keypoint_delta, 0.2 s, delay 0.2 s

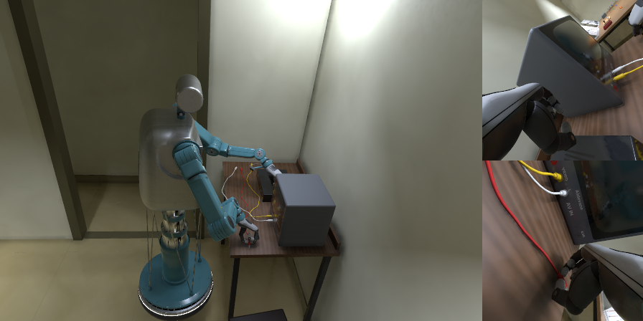R 137 1142 1096, 2 88 -47, 100 0 5, 0, tips 18 35 106, 19 57 108, 7 43 66. L 308 1036 1451, 36 92 -17, -61 37 70, 12, tips 18 -28 107, 18 -66 107, 6 -43 75. Base. Camera 1149, 4 51 86, 100 -8 0

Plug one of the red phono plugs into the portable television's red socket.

R500492501505499499496499499t500502499i500497498m500500500 L500500500497502504503499497t500501500i500500500m500500500 B500500500
